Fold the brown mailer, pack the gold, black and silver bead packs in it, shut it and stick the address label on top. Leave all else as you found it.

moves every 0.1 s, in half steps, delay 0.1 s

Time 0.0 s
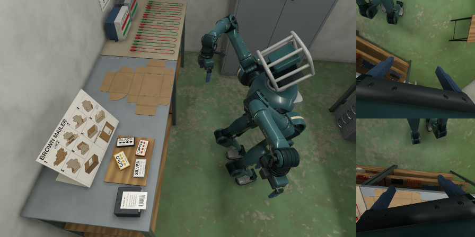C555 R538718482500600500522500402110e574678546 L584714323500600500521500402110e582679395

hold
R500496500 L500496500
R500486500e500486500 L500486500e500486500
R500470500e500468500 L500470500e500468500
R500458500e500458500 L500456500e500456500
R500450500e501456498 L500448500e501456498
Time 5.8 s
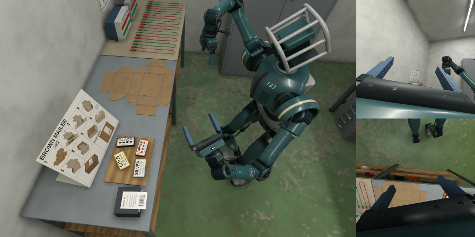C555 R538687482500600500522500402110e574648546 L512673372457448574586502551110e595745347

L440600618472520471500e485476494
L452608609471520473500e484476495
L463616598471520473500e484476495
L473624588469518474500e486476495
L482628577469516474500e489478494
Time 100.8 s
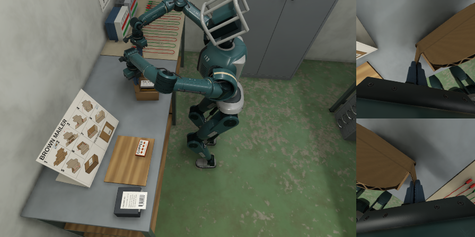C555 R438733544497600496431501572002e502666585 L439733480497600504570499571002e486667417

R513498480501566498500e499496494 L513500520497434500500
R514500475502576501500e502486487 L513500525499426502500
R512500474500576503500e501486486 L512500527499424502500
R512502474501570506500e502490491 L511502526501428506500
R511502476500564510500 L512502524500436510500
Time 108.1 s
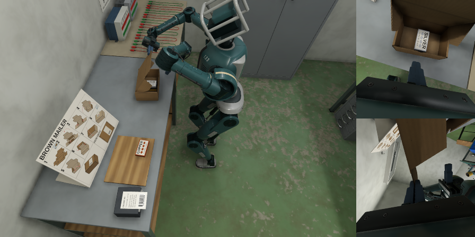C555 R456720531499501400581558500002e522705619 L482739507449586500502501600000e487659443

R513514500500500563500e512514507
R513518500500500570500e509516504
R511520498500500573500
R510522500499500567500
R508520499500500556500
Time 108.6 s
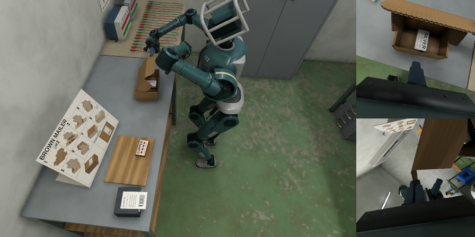C555 R459725531499500400536593500002e525710620 L482739507449586500502501600000e487659443

R508520499499500547500
R508520499501500546500
R510520500502500544500
R508522499500500543500
R508522499500500543500
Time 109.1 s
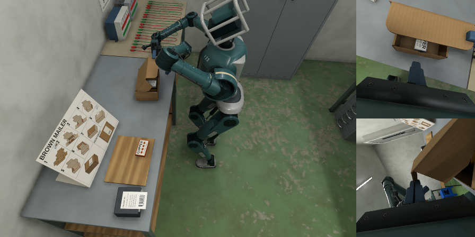C555 R462730531498500400494600500002e527715621 L482739507449586500502501600000e487659443

R508522499500500543500
R508528499501500551500e507516500
R510536500502500564500e506518499
R510540500501500568500 L491508498
R508538499502500567500 L476522499
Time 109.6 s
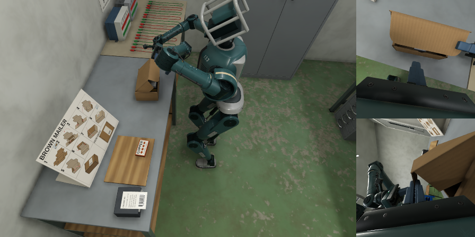C555 R464738531498499400448585500002e529721621 L482740507449586500502501600000e487660443

R504528498502500550500 L456532499
R501514498502500524500 L440532500
L448524498e489516494
L473510499
hold
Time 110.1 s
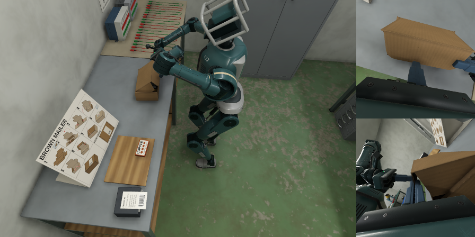C555 R465742531498499400426567501002e530724620 L471746507450586500501501600000e483665442

hold
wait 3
L502500501
hold
hold
hold
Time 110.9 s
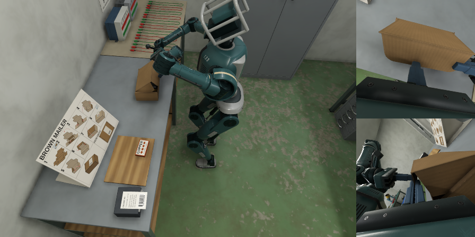C555 R465742531498499400426567501002e530724620 L471746508449586500502501600000e484664442

R500500500502500501512
hold
hold
R500502500502500501500
R499502522 L498502499
R500500560
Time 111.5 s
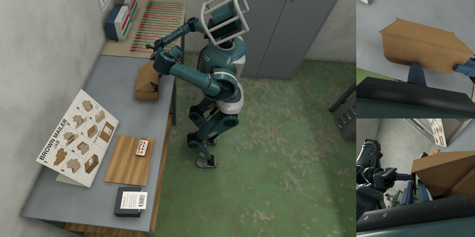C555 R465742531498500400426567501014e530723620 L471746508449586500502501600000e484664442

R486484572507494500500
R464454548519482502500
R439446501527474501500
R426470459532472501500
R426502432532474501500
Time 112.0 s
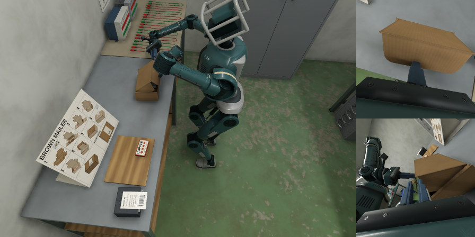C555 R456734540511514402425566501014e517717614 L471746508449586500502501600000e484664442

R436522419532474501500
R449536411532474501500e398474387
R462546408532474501500
R474540428526480502500
R489522464513490502500
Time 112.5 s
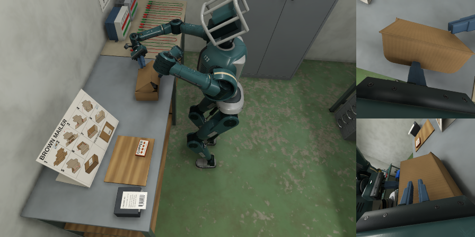C555 R442742519534541415424565501014e493712586 L471746508449586500502501600000e484665442

hold
hold
hold
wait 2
R498502499
hold
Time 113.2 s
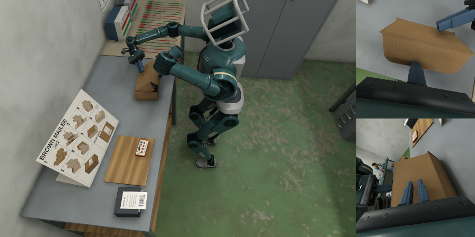C555 R441743517535544417423564501014e493711584 L471746507449586500502501600000e484665442

hold
hold
R504510498499500504500 L494506501
R507518498500500510500 L490510500
R508516499502500511500 L484520501
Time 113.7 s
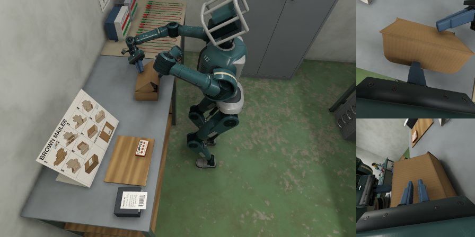C555 R441745516534545417422562501014e493712586 L470747507449586500502501600000e483665442

R504508501502500511500 L482526501
R506508499500498513500 L480526500
R504508501500498513500 L482524501
R507510500499500517500 L487516500
R508512499500500523500 L494506501
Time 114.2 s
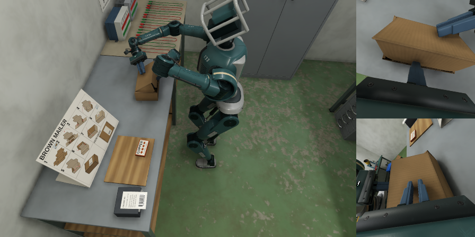C555 R443747516529549417415553501014e496712591 L467753508450586500502501600000e481669442

R510516500502500524500 L501500498
R509516502502500524500 L506500499
R509516502500500523500 L518498499
R507516500502498524500 L533496500
R507520500501498528500 L552484502e511478516
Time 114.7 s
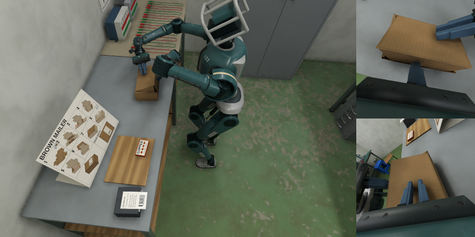C555 R445750516517554417406533502014e501713598 L470753507449586500501501600000e482668443

R510524500502500534500 L559472502
R510524500501500536500 L540478500
R507522500500500533500
R502526501502500524500 L501500498
R502528501502500514500
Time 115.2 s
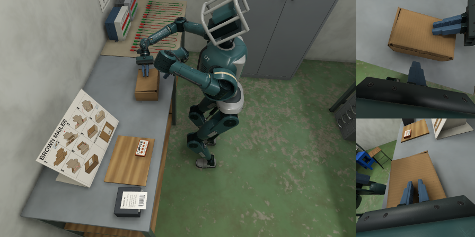C555 R446754516501557418400504502014e507715605 L479749507449586500502501600000e484664445

R502522501 L500500500
R502516501502500501500
hold
hold
R500516503
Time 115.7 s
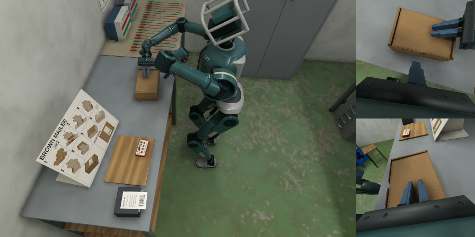C555 R446756516498556417400498502014e507716606 L479749507449586500502501600000e484665445

hold
L497500500
L496502502
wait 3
R500468503
R499418502
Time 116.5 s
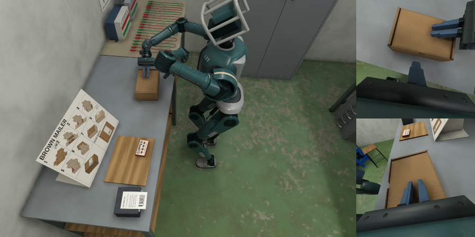C555 R447756516498556417400499502014e507715606 L479749507449586500502501600000e484665445

R497382498e497434508
R501390498e494442501
R500430500e499464502
R500476500e498488499
hold
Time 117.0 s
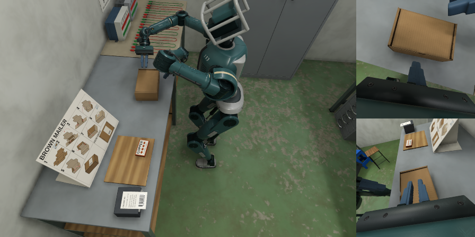C555 R447733516498557418400499502014e507704607 L479749507449586500502501600000e484665445

hold
hold
L500500500
B500501501
B502505503
R500500500 B504510507
